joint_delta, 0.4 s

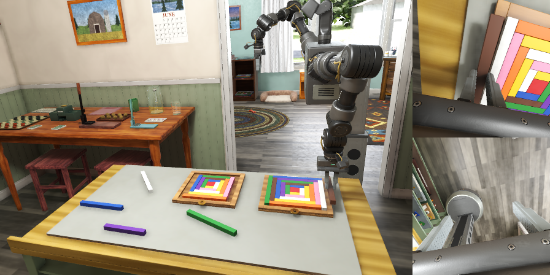R joints -24 139 38 123 -66 38 157, 413 -350 438, 0 0 -100, 0 -100 0, 110. L joints 35 110 -120 132 -7 -26 -6, 41 522 77, 1 0 -100, 100 0 1, 18. Torso joints 779. Base. Camera 195 1639 711, 28 -89 -35, -96 -27 -8

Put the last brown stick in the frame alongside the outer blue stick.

R501499500501500500500500 L494472600529396463591490 B500500500
